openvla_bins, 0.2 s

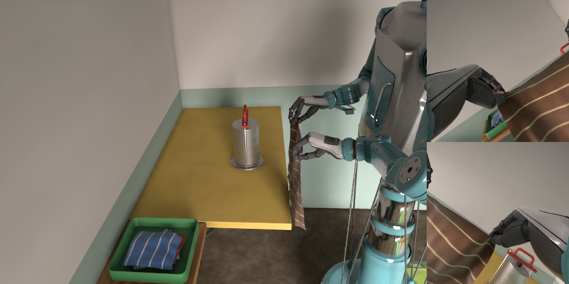R 291 -73 1278, -60 77 22, -80 -54 -28, 0, tips 14 42 125, 23 49 125, 4 48 125. L 260 42 1074, -53 50 69, 77 62 14, 0, tips 17 -41 123, 22 -55 125, 4 -52 124. Base. Camera 865, -8 -87 -48

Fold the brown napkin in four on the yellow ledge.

128 128 128 128 128 128 0 128 128 128 128 128 128 128 128 128 128 128 128 128 128 128 0 128 128 128 128 128 128 128 128 128 128 128 128
